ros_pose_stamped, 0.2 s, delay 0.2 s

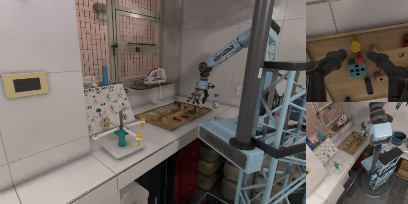R 672 -135 114, -2 7 -100, -27 96 8, 38, tips 0 -32 176, 30 125 157, 0 29 178, -30 123 159. Base. Camera -502 727 503, 90 -34 -27, -35 -94 1
pose: {position: {x: 0.6721, y: -0.1350, z: 0.1138}, orientation: {x: 0.137, y: -0.990, z: -0.038, w: 0.005}}
gripper: {position: 0.0377}
thumb: {thumb_x: 0.0000, thumb_y: -0.0317, thumb_z: 0.1757}
index: {index_x: 0.0303, index_y: 0.1249, index_z: 0.1568}
middle: {middle_x: 0.0000, middle_y: 0.0293, middle_z: 0.1781}
ring: {ring_x: -0.0303, ring_y: 0.1227, ring_z: 0.1588}
base: {forward: 0.0000, left: 0.0000, turn_left: 0.000}

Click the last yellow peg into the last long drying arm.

pose: {position: {x: 0.6721, y: -0.1345, z: 0.1104}, orientation: {x: 0.135, y: -0.990, z: -0.034, w: 0.003}}
thumb: {thumb_x: 0.0000, thumb_y: -0.0318, thumb_z: 0.1756}
index: {index_x: 0.0303, index_y: 0.1251, index_z: 0.1571}
middle: {middle_x: 0.0000, middle_y: 0.0286, middle_z: 0.1780}
ring: {ring_x: -0.0303, ring_y: 0.1247, ring_z: 0.1570}
